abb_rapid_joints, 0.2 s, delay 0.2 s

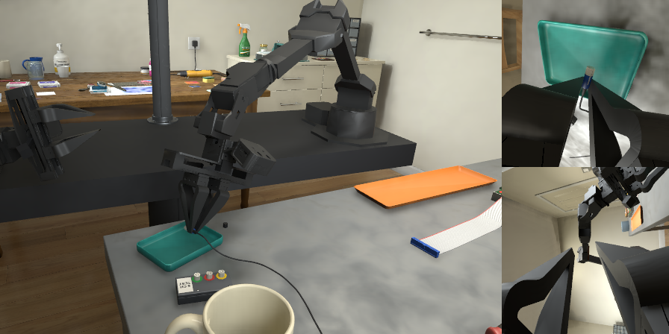R joints 34 22 161 145 106 85, 258 -202 165, 36 90 24, 13 20 -97, 24. L joints 59 50 57 -4 47 77, 404 -74 35, 27 -35 -90, -22 89 -41, 7. Camera 900 -210 337, -85 38 -37, 40 92 4
T_ROB_R: MoveAbsJ [33.9,21.9,161.3,145.0,106.3,85.4], vmax, fine, tool0;
T_ROB_R: g_MoveTo 23.9;
T_ROB_L: MoveAbsJ [58.6,50.1,57.1,-3.7,47.0,76.7], vmax, fine, tool0;
T_ROB_L: g_MoveTo 6.6;

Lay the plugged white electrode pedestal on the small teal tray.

T_ROB_R: MoveAbsJ [33.8,21.8,161.4,144.9,106.3,85.3], vmax, fine, tool0;
T_ROB_L: MoveAbsJ [58.6,50.6,57.1,-3.8,46.9,76.9], vmax, fine, tool0;
T_ROB_L: g_MoveTo 0.0;
